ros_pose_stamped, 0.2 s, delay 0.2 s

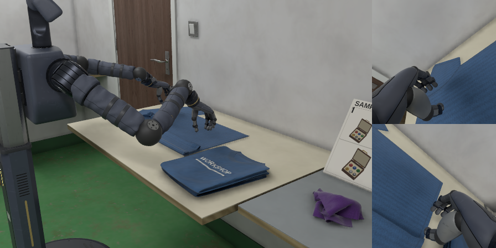R 613 -268 890, -1 -1 -100, 100 0 -1, 38, tips 15 20 124, 20 73 126, 4 73 126, -12 74 121, -28 76 109. L 742 213 888, 24 0 -97, -97 0 -24, 39, tips 15 -20 124, 21 -74 126, 4 -74 125, -12 -74 121, -28 -75 109. Base. Camera -422 -1620 1489, 54 77 -32, 81 -58 -2
right_pose: {position: {x: 0.6134, y: -0.2676, z: 0.8904}, orientation: {x: -0.707, y: -0.707, z: 0.006, w: 0.001}}
right_gripper: {position: 0.0383}
right_thumb: {thumb_x: 0.0152, thumb_y: 0.0199, thumb_z: 0.1244}
right_index: {index_x: 0.0205, index_y: 0.0732, index_z: 0.1256}
right_middle: {middle_x: 0.0042, middle_y: 0.0731, middle_z: 0.1256}
right_ring: {ring_x: -0.0124, ring_y: 0.0737, ring_z: 0.1214}
right_little: {little_x: -0.0278, little_y: 0.0756, little_z: 0.1090}
left_pose: {position: {x: 0.7415, y: 0.2129, z: 0.8881}, orientation: {x: -0.702, y: 0.701, z: -0.086, w: 0.087}}
left_gripper: {position: 0.0385}
left_thumb: {thumb_x: 0.0153, thumb_y: -0.0201, thumb_z: 0.1242}
left_index: {index_x: 0.0214, index_y: -0.0736, index_z: 0.1257}
left_middle: {middle_x: 0.0042, middle_y: -0.0736, middle_z: 0.1251}
left_ring: {ring_x: -0.0124, ring_y: -0.0738, ring_z: 0.1213}
left_little: {little_x: -0.0278, little_y: -0.0753, little_z: 0.1089}
base: {forward: 0.0000, left: 0.0000, turn_left: 0.000}

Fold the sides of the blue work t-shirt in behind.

right_pose: {position: {x: 0.6133, y: -0.2675, z: 0.8906}, orientation: {x: -0.707, y: -0.707, z: 0.006, w: 0.001}}
right_gripper: {position: 0.0381}
right_thumb: {thumb_x: 0.0152, thumb_y: 0.0198, thumb_z: 0.1241}
right_index: {index_x: 0.0205, index_y: 0.0731, index_z: 0.1256}
right_middle: {middle_x: 0.0043, middle_y: 0.0730, middle_z: 0.1256}
right_ring: {ring_x: -0.0123, ring_y: 0.0735, ring_z: 0.1212}
right_little: {little_x: -0.0280, little_y: 0.0751, little_z: 0.1091}
left_pose: {position: {x: 0.7108, y: 0.2129, z: 0.8887}, orientation: {x: -0.702, y: 0.702, z: -0.086, w: 0.085}}
left_gripper: {position: 0.0384}
left_thumb: {thumb_x: 0.0153, thumb_y: -0.0202, thumb_z: 0.1242}
left_index: {index_x: 0.0214, index_y: -0.0743, index_z: 0.1253}
left_middle: {middle_x: 0.0042, middle_y: -0.0739, middle_z: 0.1247}
left_ring: {ring_x: -0.0126, ring_y: -0.0735, ring_z: 0.1221}
left_little: {little_x: -0.0279, little_y: -0.0746, little_z: 0.1090}
base: {forward: 0.0295, left: 0.0000, turn_left: 0.000}
